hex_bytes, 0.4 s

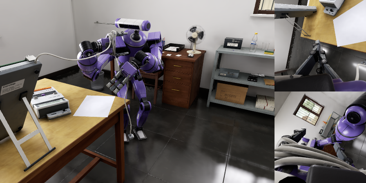R -75 224 1263, 85 -2 52, 16 96 -21, 104. L -133 432 1037, -65 59 -48, -6 60 80, 0. Camera 1376, 0 40 92, 100 -1 0

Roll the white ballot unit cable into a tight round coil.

7E182A7F57E27DA8122617DF8178347F07F47FCFFE
